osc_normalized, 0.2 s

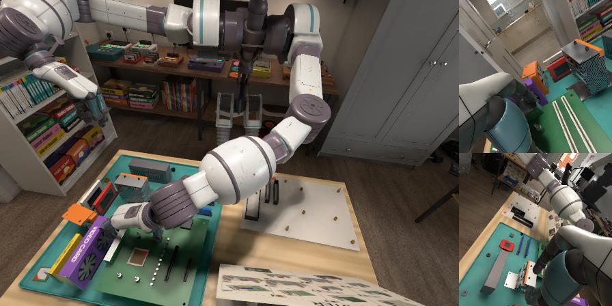R 497 -510 305, 1 0 -100, 35 94 0, 15, tips 21 33 153, 23 82 154, 8 54 93. L 749 -359 88, -2 -10 -100, 12 99 -10, 100, tips 22 2 154, 34 -117 155, 9 -119 154. Base. Camera 1057 -142 694, -74 7 -67, 3 100 7

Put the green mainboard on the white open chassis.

[0.000, 0.000, 0.000, 0.000, 0.000, 0.000, 0.75, 0.000, 0.000, 0.000, 0.000, 0.000, 0.000, 0.000, 0.000, 0.000, 0.004, 0.004, 0.259, 0.000, 0.000, 0.000, -0.42, 0.000, 0.000, 0.000, 0.000, 0.000, 0.000, 0.000, 0.000, 0.000, 0.000, 0.000, 0.000]
